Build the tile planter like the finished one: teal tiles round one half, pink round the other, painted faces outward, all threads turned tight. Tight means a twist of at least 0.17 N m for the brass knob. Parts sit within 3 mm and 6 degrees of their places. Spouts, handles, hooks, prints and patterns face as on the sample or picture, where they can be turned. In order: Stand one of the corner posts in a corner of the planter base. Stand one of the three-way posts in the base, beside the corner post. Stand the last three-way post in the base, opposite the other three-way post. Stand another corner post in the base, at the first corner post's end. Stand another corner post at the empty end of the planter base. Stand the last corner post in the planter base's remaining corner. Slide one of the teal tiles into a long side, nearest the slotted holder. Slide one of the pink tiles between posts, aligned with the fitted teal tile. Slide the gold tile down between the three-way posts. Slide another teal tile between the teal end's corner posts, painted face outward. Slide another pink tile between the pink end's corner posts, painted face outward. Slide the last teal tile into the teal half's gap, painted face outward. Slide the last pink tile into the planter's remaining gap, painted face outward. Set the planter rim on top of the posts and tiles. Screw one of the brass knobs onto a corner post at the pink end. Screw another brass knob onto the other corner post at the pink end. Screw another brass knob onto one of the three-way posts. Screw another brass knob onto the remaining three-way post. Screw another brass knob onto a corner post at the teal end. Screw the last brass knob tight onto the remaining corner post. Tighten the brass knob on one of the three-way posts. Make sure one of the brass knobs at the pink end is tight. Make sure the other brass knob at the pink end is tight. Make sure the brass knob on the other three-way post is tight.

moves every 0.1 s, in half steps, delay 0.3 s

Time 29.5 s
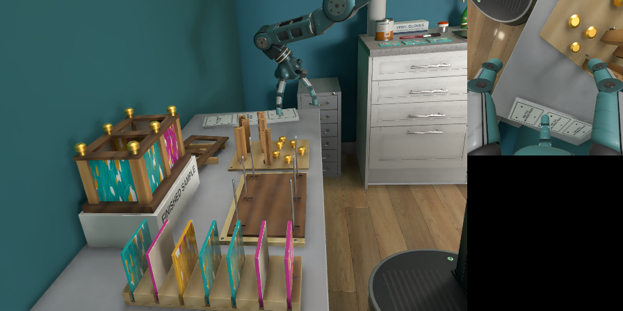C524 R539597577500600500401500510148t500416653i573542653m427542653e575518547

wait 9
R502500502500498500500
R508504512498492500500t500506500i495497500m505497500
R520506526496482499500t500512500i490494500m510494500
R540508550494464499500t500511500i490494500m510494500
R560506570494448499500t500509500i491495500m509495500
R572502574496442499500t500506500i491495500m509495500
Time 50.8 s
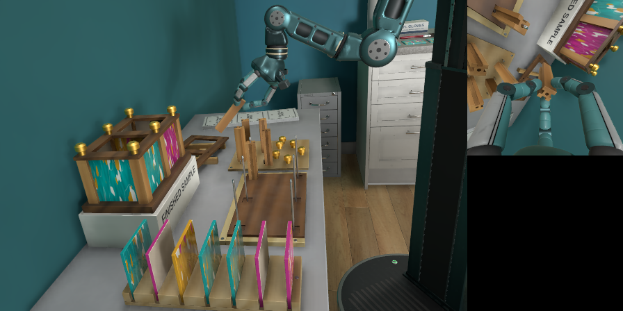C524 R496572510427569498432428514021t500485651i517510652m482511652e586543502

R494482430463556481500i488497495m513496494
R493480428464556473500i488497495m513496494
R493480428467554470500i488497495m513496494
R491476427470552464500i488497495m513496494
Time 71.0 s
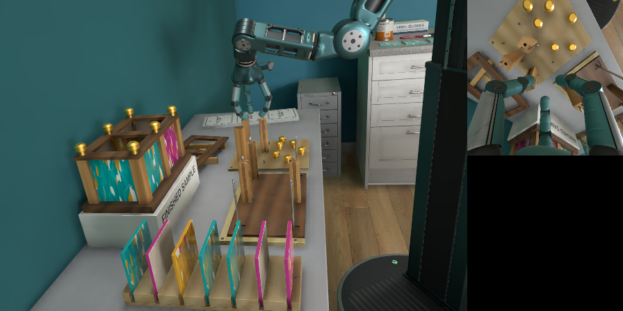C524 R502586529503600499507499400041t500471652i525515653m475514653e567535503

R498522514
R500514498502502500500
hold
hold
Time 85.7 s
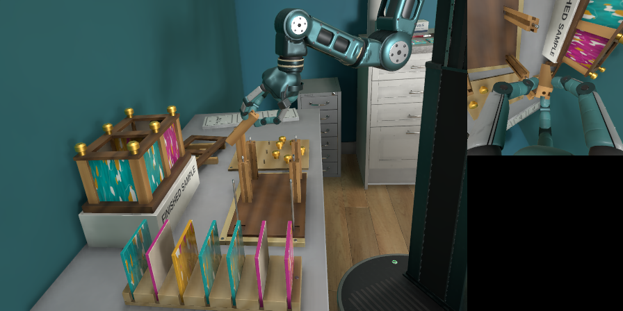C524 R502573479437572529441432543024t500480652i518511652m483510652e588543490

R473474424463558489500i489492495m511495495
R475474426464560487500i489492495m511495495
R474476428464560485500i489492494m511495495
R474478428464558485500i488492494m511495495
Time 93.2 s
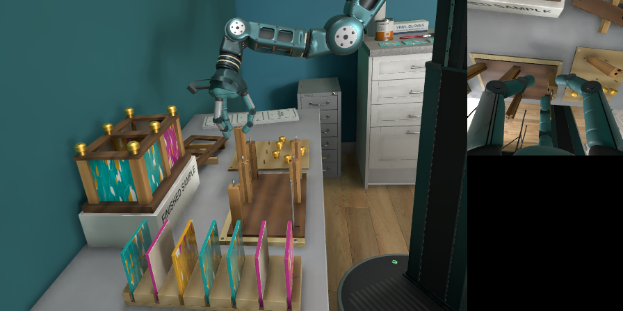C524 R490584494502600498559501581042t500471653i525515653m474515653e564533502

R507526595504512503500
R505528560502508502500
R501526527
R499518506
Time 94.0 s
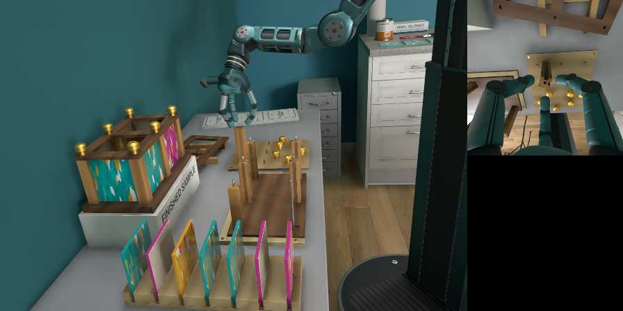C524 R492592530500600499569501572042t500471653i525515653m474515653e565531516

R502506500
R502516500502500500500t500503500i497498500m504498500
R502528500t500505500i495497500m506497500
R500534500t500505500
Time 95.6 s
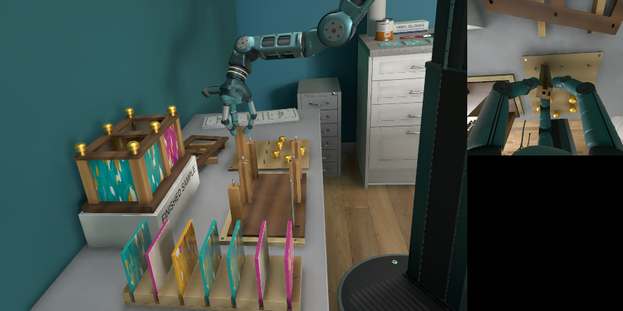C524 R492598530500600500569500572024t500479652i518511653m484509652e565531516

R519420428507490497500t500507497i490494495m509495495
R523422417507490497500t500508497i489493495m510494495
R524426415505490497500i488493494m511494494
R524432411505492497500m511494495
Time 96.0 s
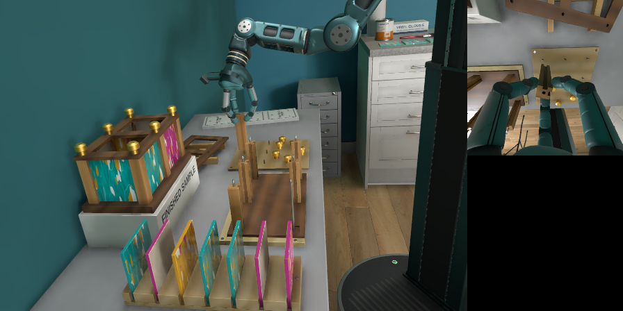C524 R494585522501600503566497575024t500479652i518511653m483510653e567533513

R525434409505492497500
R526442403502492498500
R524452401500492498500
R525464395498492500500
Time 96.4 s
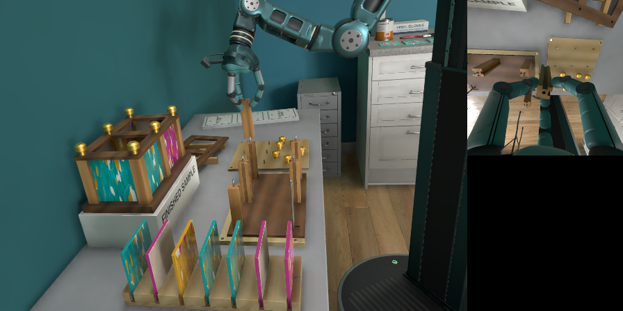C524 R500570504502600508561493579024t500479652i518511652m484509652e570536504

R524474392496492499500
R526484389494492499500t500507497i490493495m509495496
R526488389494492499500t500506498i492494496m507496497
R526492389494492499500i492494496
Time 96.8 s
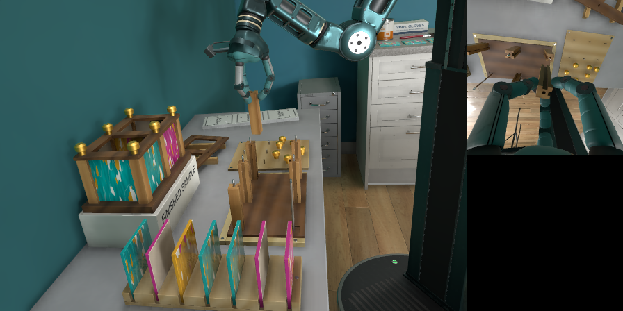C524 R505561483501600508556492582024t500479652i518511652m484509652e570536496

R524494389494492501500i492494496
R526498389494490501500i492494496
R526500391494490501500
R525506395494492501500
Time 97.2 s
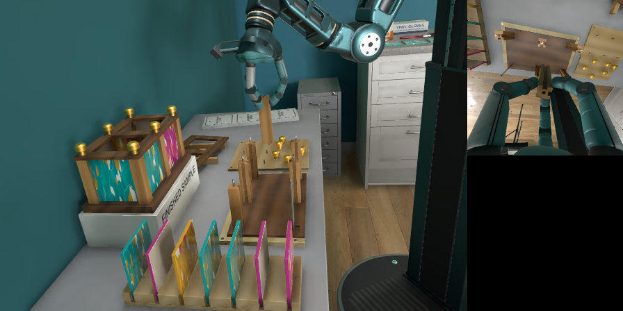C524 R510558460502600505551495586024t500479652i518511653m484510653e571537487

R524510401496492501500t500506497i492494496
R521518420496494501500i491493496
R514522444i492494496
R507522471498498502500i491493496
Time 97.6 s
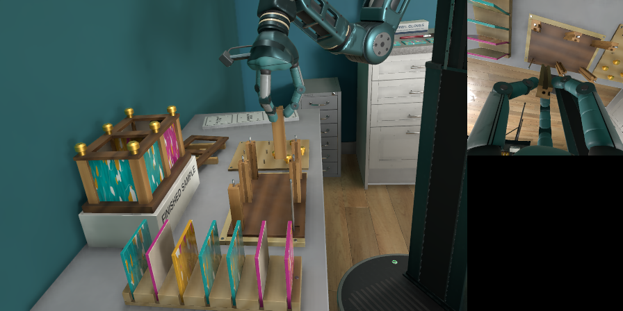C524 R516559437501600502546498589024t500479652i518511653m484510653e573536479

R502516490i492493496m507496497
R500510500i492493496
Ri492493496
Ri492493496
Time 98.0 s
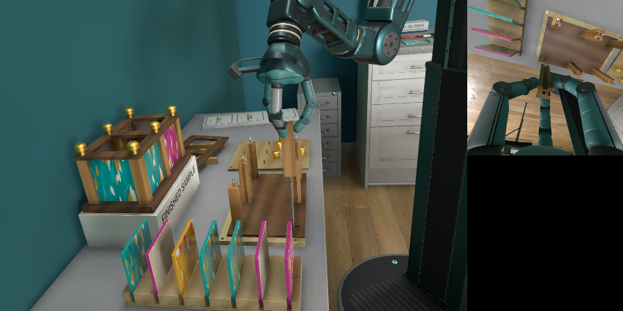C524 R518563427500600500543500590024t500479652i518511653m483510653e575536474

Ri492493496
Ri492493496
Ri492493496
Ri492493496
Ri492493496
Ri492493496m507497497
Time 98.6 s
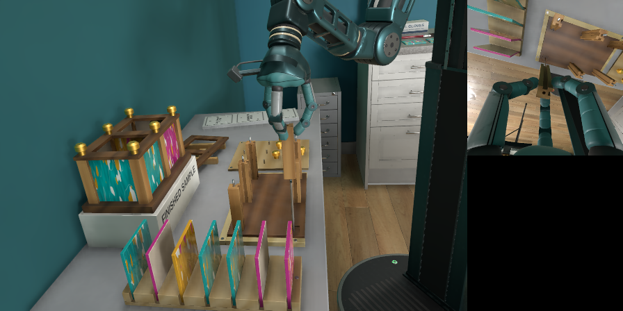C524 R518564427500600500543500590024t500479652i518511653m483510653e576536474

R502500502500504500500i491493496m507497497
R504502503502506500500i491493496m507497497
R504506503i491493496m507497497
R502508502i491493496m507497497
R500510502i491493496m507497497
R500510500i491493496m507497497
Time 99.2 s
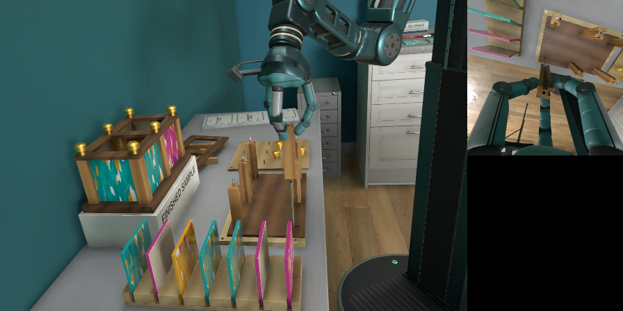C524 R518564427500600501546500589024t500479652i518511653m483510653e576536475

R500510500i491493496m507497497
R500508500i491493495m507497497
R500506500i491493495m507497497
Ri491493495m507497497
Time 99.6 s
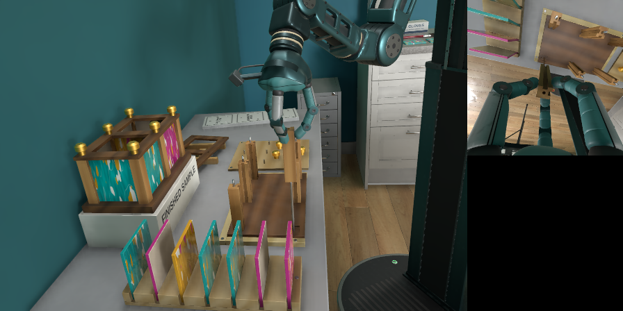C524 R519566428500600501546499589024t500479652i518511653m483510653e577537475

Ri491493496m507497497
Ri491493496m507497497
R500502500i491493496m507497497
R500516500i491493495m507497497
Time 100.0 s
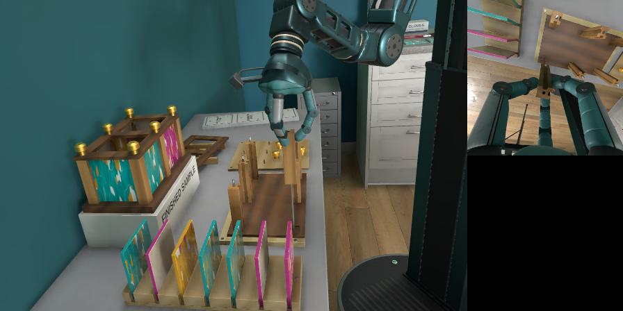C524 R519567428500600501546499589024t500479652i518511653m483510653e577537475

R500534500i491493495m507497497
R502562500i491493495m507497497
R500586500i491493496m507497497
R500598500i491492496m508497497
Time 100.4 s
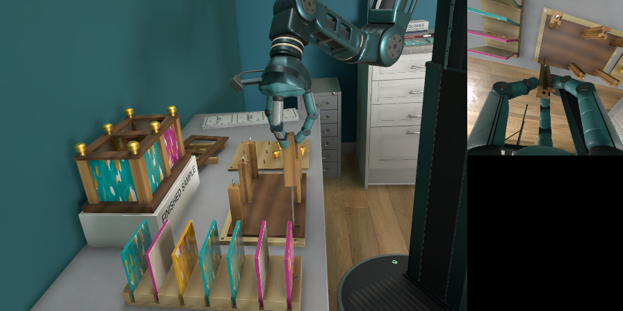C524 R518570428500600501546499589024t500479652i518511653m483510653e578537475

R500594500t500507497i490492495m509496496
R500574500t500508497i489491494m510495495
R502552500i488491494m511495495
R500528500i488491493m510495495
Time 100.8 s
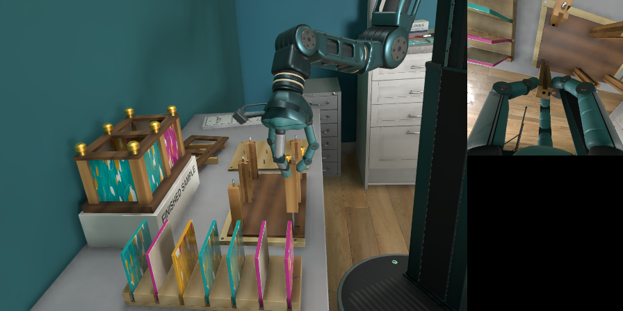C524 R518587427500600501546499589024t500479652i518511653m483510653e581539478

R500516500i489491493m510495495
R500508500i489491494m510495495
R500506502t501509496i489491494m510495495
R500504502t500507497i491492495m508496496
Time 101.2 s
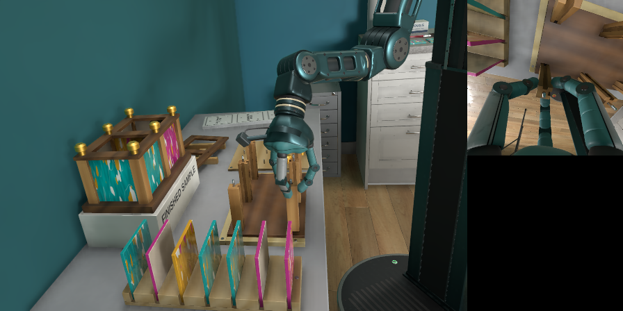C524 R519597427500600501546499589024t500479652i518510652m484509652e582540478

Rt500506498i492493497m506497498
R500500500i492493496m506497498
Ri491492496m506497498
Rt500505498i493494496m505498498
Rt500502499i498498499m502499499
Rt500499500i501500500m499500500
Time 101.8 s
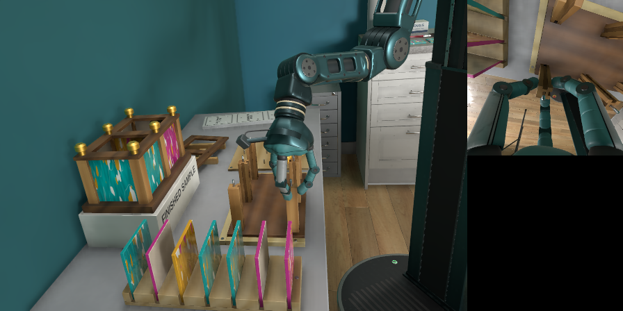C524 R519598428500600501546500589024t500479652i518511653m483510653e582540479

Rt500499500i501501500m499501500
Rt500498500i502501500m498501500
Rt500497500i502501500m498501500
Rt500494500i504503500m494504500
hold
Rt500497500
hold
R500498500
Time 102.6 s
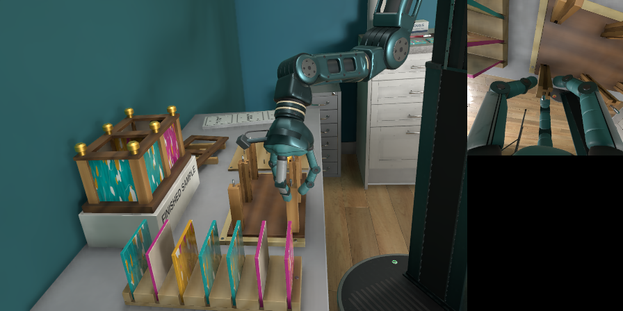C524 R519598428500600501546499589032t500475652i522513653m480512653e582540478

R500488500
R500474500
R498450500500496500500
R492430497500490498500t500503500i497498499m503498499
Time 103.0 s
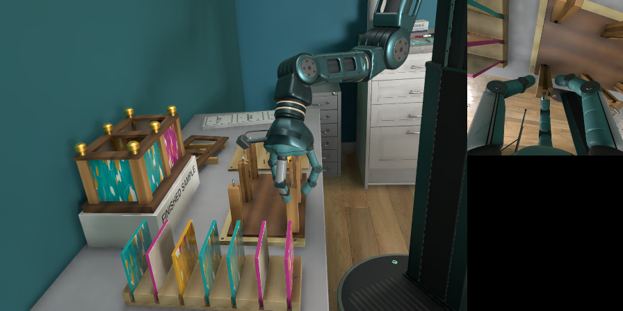C524 R519598428500600501546499589040t500472652i524514653m476514653e582540478

R473412491501470496500t500505500i495497499m505497499
R452404485501448494500t500505500i495497500
R436400480501436494500t500502499i497498499m503498499
R430402481501434494500t500505498i493496497m507496497
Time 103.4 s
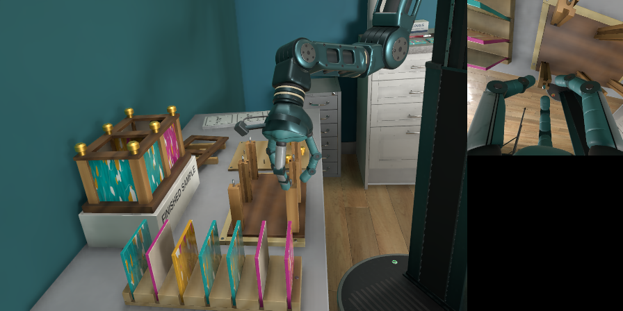C524 R518589427500600501543500590039t500472652i524514653m476514653e581539478

R428402481499434494500t500501500i499499500m501500500
R430400481499436496500t500503499i496498499m503498499
R434404482498440498500t500505499i494496498m506497498
R440410483498446502500t500499501i502501501m498501501
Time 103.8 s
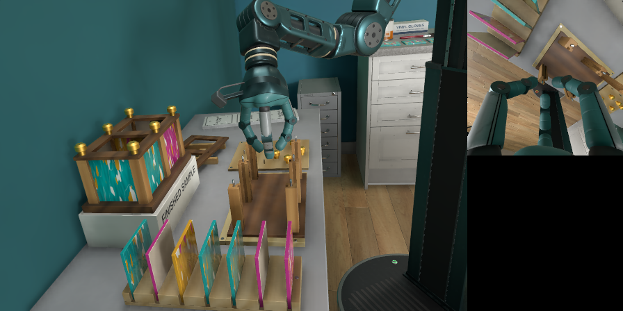C524 R507569424503600502503498600027t500478651i518511651m481511651e562527471

R448418484495454503500m496502502
R455432488495464505500
R470452495497476504500
R484470497498488502500
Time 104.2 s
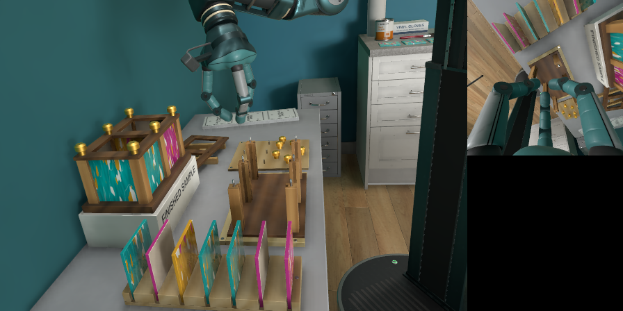C524 R493549420503600502461499592017t500482651i514508650m486508650e543502464

R494488499
R498496500500498502500
hold
R500502500500500500500
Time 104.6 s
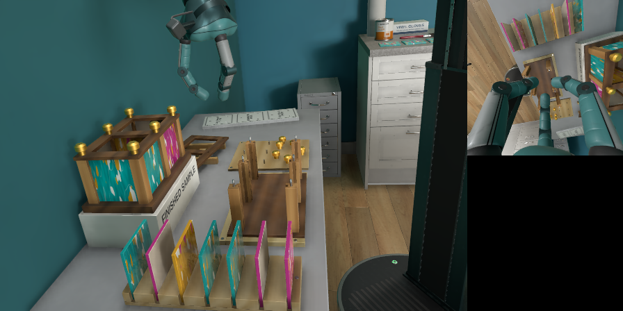C524 R486538418501600500444500583027t500478652i519511652m481511652e536483461

hold
hold
hold
B503500506
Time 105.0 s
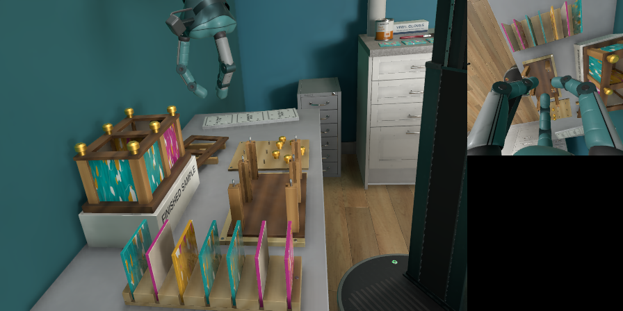C524 R486538418500600500443500582027t500478652i519511652m481511652e536483461

B508500517
B514500530
R499504494 B519501540
R497504491 B524501548
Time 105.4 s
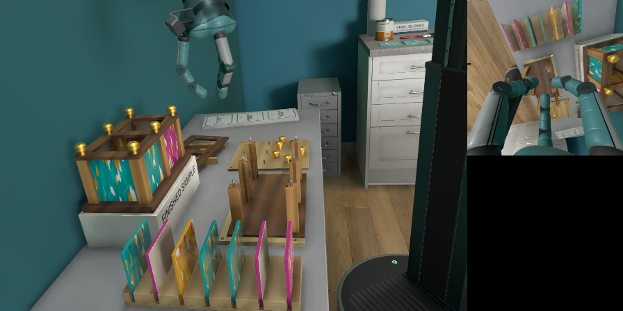C524 R486538418500600500443500582027t500478652i519511652m481511652e535482461

B528501556
B531501562
B534501569
R502500498 B535502573
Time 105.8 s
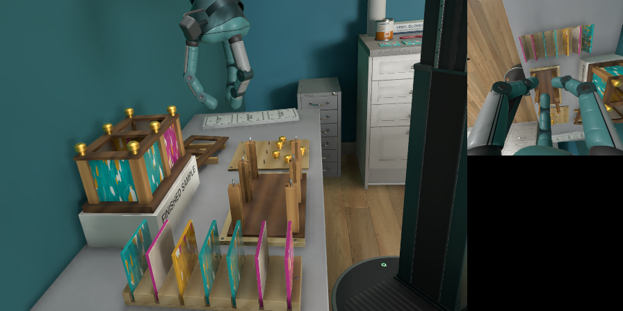C524 R492538397500600500433500574027t500478652i519511652m481511652e535483446

B535502576
B534502576
B533502571
B530501566
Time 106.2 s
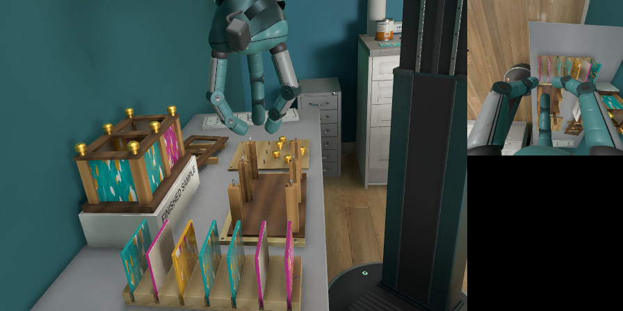C524 R504538364500600500419500559027t500478652i519511652m481511652e537482421

B527501559
R499498504 B522501551
B518500541
R499498504 B512500529
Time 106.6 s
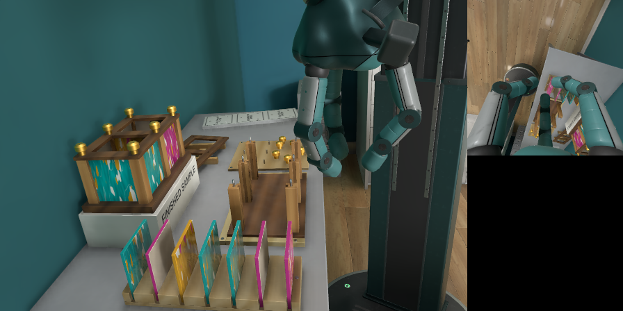C524 R525538333500600500408500540027t500478652i519511652m481511652e545482396

B507500518
R497498506 B505500506
B513500493
B527499478
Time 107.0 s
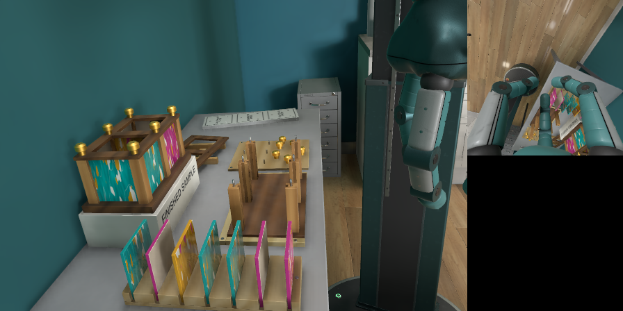C524 R539538319500600500404500529027t500478652i519511652m481511652e551482384

R495504495 B542498463
R488510488 B554497452
B560497448
R491504494 B562497447
